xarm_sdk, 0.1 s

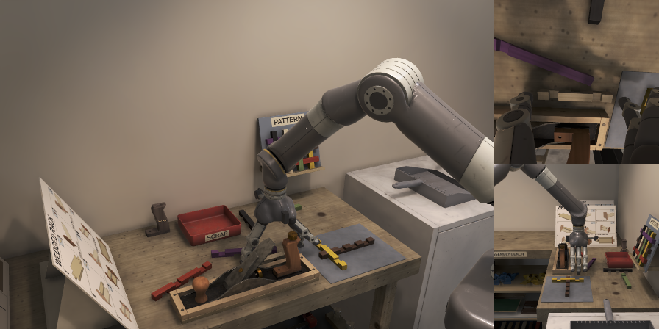R 669 36 39, -1 -1 -100, -35 -94 1, 152, tips 0 -93 176, 30 125 157, 0 90 178, -30 122 159. Base. Camera -20 894 793, 62 -67 -41, -73 -68 1
arm.set_servo_cartesian([669.3, 36.0, 38.9, 179.1, 0.1, -20.6])
arm.set_gripper_position(850)
arm.move_thumb(0.0, -92.8, 176.0)
arm.move_index(30.3, 124.8, 156.9)
arm.move_middle(0.0, 89.8, 178.0)
arm.move_ring(-30.3, 122.4, 159.1)
base.move(0.0, 0.0, 0.0)

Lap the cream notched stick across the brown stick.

arm.set_servo_cartesian([669.4, 36.1, 25.8, 179.2, 0.0, -20.6])
arm.move_thumb(0.0, -92.6, 176.1)
arm.move_index(30.3, 124.2, 156.7)
arm.move_middle(0.0, 89.5, 178.7)
arm.move_ring(-30.3, 125.1, 156.5)
